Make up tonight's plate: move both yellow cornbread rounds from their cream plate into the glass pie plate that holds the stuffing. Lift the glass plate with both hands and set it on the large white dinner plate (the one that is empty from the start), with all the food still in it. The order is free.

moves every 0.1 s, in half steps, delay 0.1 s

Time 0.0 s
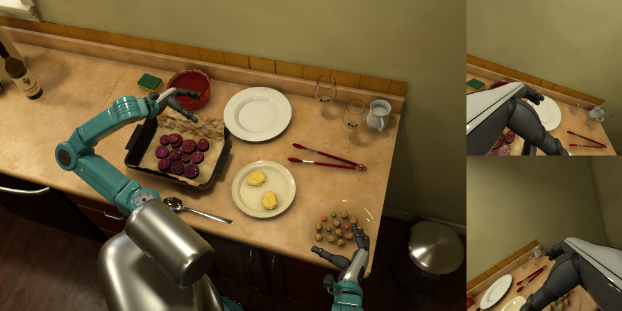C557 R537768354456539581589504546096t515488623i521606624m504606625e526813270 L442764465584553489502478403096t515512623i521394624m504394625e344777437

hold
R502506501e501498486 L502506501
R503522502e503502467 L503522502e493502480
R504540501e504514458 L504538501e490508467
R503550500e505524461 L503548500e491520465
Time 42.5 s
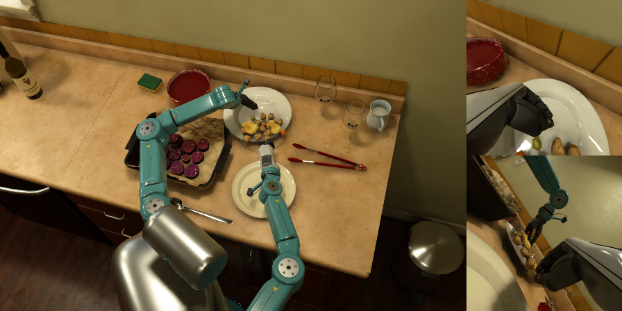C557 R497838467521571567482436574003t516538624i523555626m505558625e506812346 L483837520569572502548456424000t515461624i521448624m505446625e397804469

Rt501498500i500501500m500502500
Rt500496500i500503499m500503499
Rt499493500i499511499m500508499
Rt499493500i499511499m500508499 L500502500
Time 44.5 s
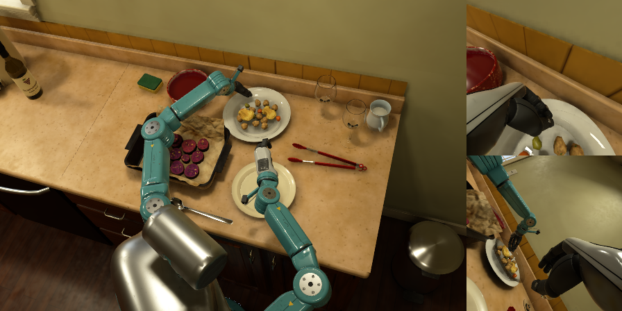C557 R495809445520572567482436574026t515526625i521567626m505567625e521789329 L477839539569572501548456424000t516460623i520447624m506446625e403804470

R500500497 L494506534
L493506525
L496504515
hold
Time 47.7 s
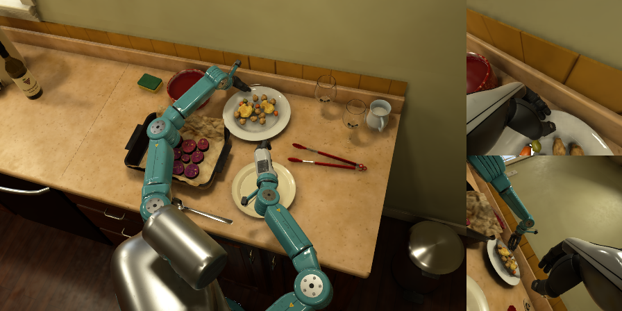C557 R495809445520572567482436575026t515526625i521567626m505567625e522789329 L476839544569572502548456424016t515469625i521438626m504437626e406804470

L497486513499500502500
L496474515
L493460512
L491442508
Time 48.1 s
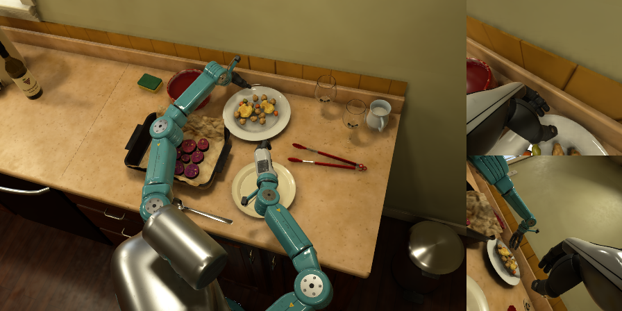C557 R495809445520572567482436575026t515526625i521567626m505567625e522789329 L475834547569572501548456424032t515476625i521429625m504430626e410802470

L487428500
L487426485
L483432469
L479442456
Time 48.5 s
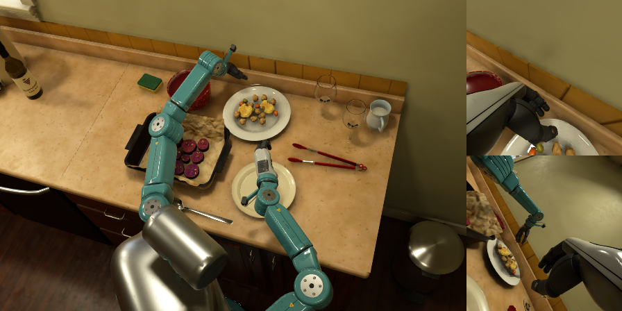C557 R495809445520572567482436575026t515526625i521567626m505567625e522789329 L472819544569573501548456424032t515476625i521429625m504429626e408798470

L476452449
L477468452
L482482461
L490492477499500502500
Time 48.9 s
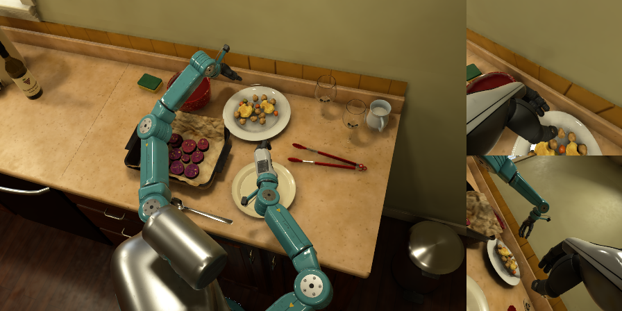C557 R495809445520572567482436575026t515526625i521567626m505567625e522789329 L468811534569572502548456424032t515476625i521429625m504429626e398798469

hold
L500500500500500500500
hold
hold
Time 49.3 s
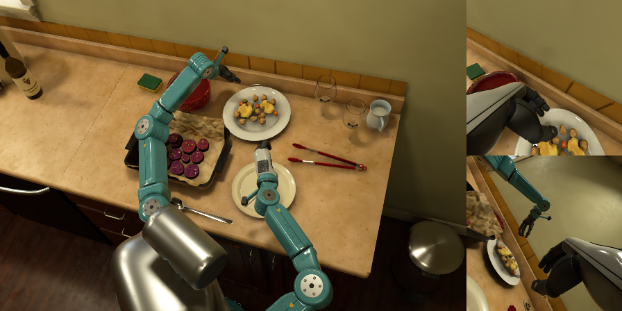C557 R495809445520572567482436575026t515526625i521567626m505567625e522789329 L467811533568573502548457424032t515476625i521429625m504429626e397798469

hold
hold
hold
hold
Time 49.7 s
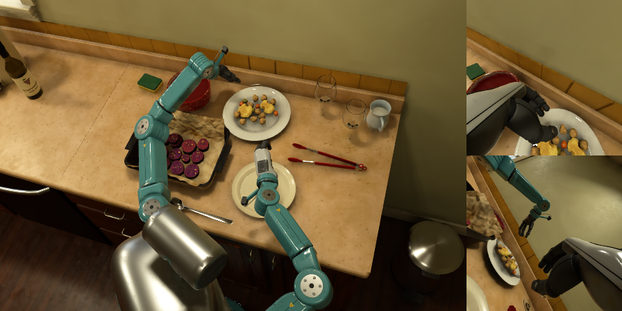C557 R495809445520572567482436575026t515526625i521567626m505567625e522789329 L467811533569573502548456424032t515476625i521429625m504429626e397798469

hold
hold
hold
hold
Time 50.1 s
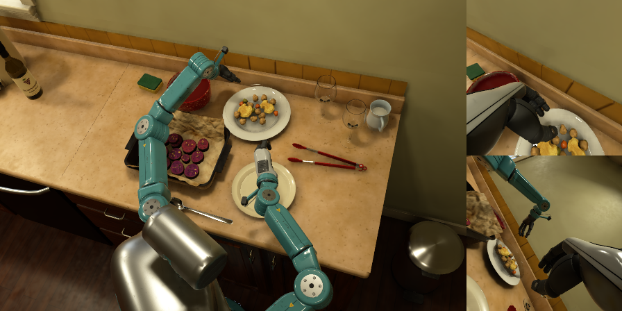C557 R495809445520572567482436575026t515526625i521567626m505567625e522789329 L467811533569573502548456424032t515476625i521429625m504429626e397798469

hold
hold
hold
hold
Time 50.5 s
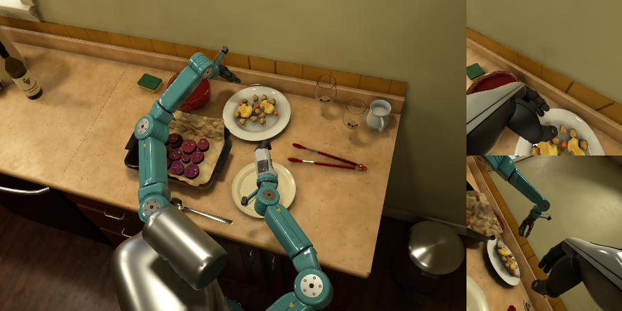C557 R495809445520572567482436575026t515526625i521567626m505567625e522789329 L467811533569573502548456424032t515476625i521429625m504429626e397798469

done
